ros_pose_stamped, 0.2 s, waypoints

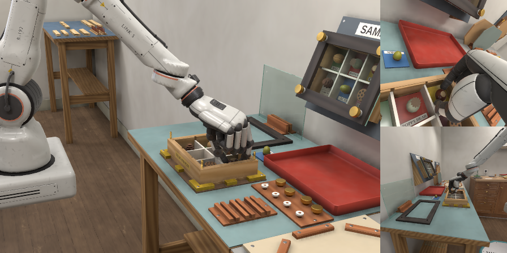R 589 -223 45, 15 -5 -99, 69 -71 14, 15, tips 21 42 176, 21 92 177, 9 64 89, -15 61 79, -31 60 72. Base. Camera 19 -1267 555, 37 87 -33, 92 -39 1
pose: {position: {x: 0.5888, y: -0.2234, z: 0.0448}, orientation: {x: 0.922, y: 0.379, z: 0.062, w: 0.051}}
gripper: {position: 0.0145}
thumb: {thumb_x: 0.0209, thumb_y: 0.0421, thumb_z: 0.1756}
index: {index_x: 0.0215, index_y: 0.0922, index_z: 0.1773}
middle: {middle_x: 0.0093, middle_y: 0.0636, middle_z: 0.0886}
ring: {ring_x: -0.0146, ring_y: 0.0608, ring_z: 0.0794}
little: {little_x: -0.0314, little_y: 0.0596, little_z: 0.0722}
base: {forward: 0.0000, left: 0.0000, turn_left: 0.000}

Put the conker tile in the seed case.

pose: {position: {x: 0.5891, y: -0.2222, z: 0.0442}, orientation: {x: 0.922, y: 0.380, z: 0.060, w: 0.049}}
gripper: {position: 0.0249}
thumb: {thumb_x: 0.0198, thumb_y: 0.0347, thumb_z: 0.1771}
index: {index_x: 0.0214, index_y: 0.0983, index_z: 0.1782}
middle: {middle_x: 0.0093, middle_y: 0.0637, middle_z: 0.0886}
ring: {ring_x: -0.0136, ring_y: 0.0608, ring_z: 0.0794}
little: {little_x: -0.0315, little_y: 0.0595, little_z: 0.0722}
base: {forward: 0.0001, left: -0.0001, turn_left: 0.000}
